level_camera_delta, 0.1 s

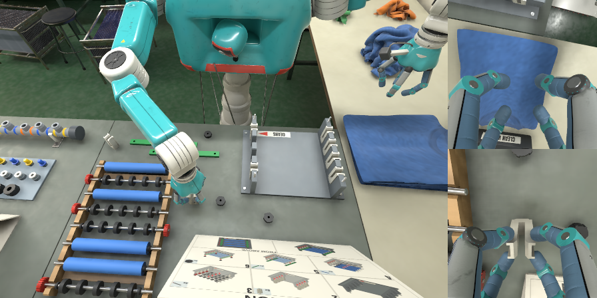R -109 600 255, 0 100 0, 73 0 -68, 29, tips 0 -21 123, 21 0 123, 0 21 123, -23 0 123. L 443 417 474, 0 100 -1, -78 0 63, 42, tips 0 27 123, 27 0 123, 0 -28 123, -27 0 123. Base. Camera 1417, -3 83 56, 100 3 0

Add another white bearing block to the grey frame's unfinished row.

R503487502500498500485t500504499i495500498m500494498r505500498 Lt500500500i500500500m500500500r500500500 B500500500
